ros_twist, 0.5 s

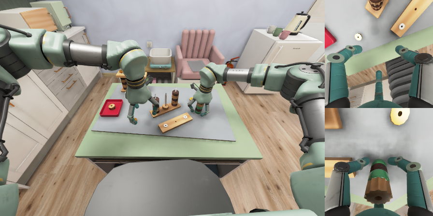R 555 -241 26, 0 0 -100, -9 -100 0, 49, tips 0 -33 146, 28 16 146, -28 16 147. L 445 64 149, 0 0 -100, -1 -100 0, 86, tips 0 51 147, 45 -26 146, -44 -25 147. Base. Camera 107 -6 533, 69 -4 -73, -6 -100 0

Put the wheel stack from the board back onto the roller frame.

right_twist: {linear: {x: 0.000, y: 0.000, z: 0.000}, angular: {x: 0.00, y: 0.00, z: 0.00}}
right_gripper: {position: 0.039}
right_thumb: {thumb_x: 0.000, thumb_y: 0.011, thumb_z: 0.000}
right_index: {index_x: -0.010, index_y: -0.006, index_z: 0.001}
right_middle: {middle_x: 0.012, middle_y: -0.007, middle_z: -0.002}
left_twist: {linear: {x: 0.000, y: 0.000, z: 0.000}, angular: {x: 0.00, y: 0.00, z: 0.00}}
left_gripper: {position: 0.086}
left_thumb: {thumb_x: 0.000, thumb_y: 0.000, thumb_z: 0.000}
left_index: {index_x: 0.000, index_y: 0.000, index_z: 0.000}
left_middle: {middle_x: 0.000, middle_y: 0.000, middle_z: 0.000}
cmd_vel: {linear: {x: 0.000, y: 0.000}, angular: {z: 0.000}}
